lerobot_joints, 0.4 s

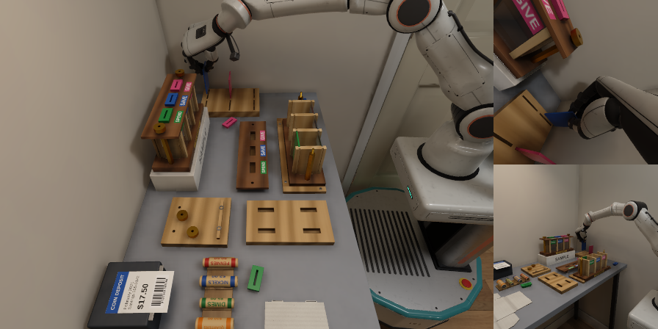R joints 14 40 61 -28 38 -28, 866 -256 139, 9 -49 -86, 99 10 4, 0, tips 21 55 176, 33 75 177, 9 75 177, -14 60 81, -30 55 76. Torso joints 377. Base. Camera 609 644 620, 9 -67 -73, -99 -10 -3
{"j1.pos": 13.9, "j2.pos": 40.4, "j3.pos": 60.5, "j4.pos": -27.5, "j5.pos": 37.8, "j6.pos": -28.0, "grip.pos": 0, "thumb_x.pos": 21.4, "thumb_y.pos": 55.1, "thumb_z.pos": 175.6, "index_x.pos": 33.2, "index_y.pos": 74.7, "index_z.pos": 177.4, "middle_x.pos": 8.5, "middle_y.pos": 74.8, "middle_z.pos": 177.2, "ring_x.pos": -13.7, "ring_y.pos": 60.0, "ring_z.pos": 80.8, "little_x.pos": -29.6, "little_y.pos": 54.9, "little_z.pos": 75.8, "t1.pos": 376.7, "forward.pos": 0.0, "left.pos": 0.0, "turn_left.pos": 0.0}

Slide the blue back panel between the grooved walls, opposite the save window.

{"j1.pos": 11.7, "j2.pos": 31.6, "j3.pos": 71.6, "j4.pos": -31.0, "j5.pos": 35.9, "j6.pos": -23.0, "grip.pos": 0, "thumb_x.pos": 23.6, "thumb_y.pos": 76.5, "thumb_z.pos": 167.5, "index_x.pos": 30.6, "index_y.pos": 63.6, "index_z.pos": 172.9, "middle_x.pos": 7.8, "middle_y.pos": 65.2, "middle_z.pos": 172.7, "ring_x.pos": -14.0, "ring_y.pos": 60.3, "ring_z.pos": 80.0, "little_x.pos": -28.6, "little_y.pos": 54.9, "little_z.pos": 76.4, "t1.pos": 376.7, "forward.pos": 0.0, "left.pos": 0.0, "turn_left.pos": 0.0}
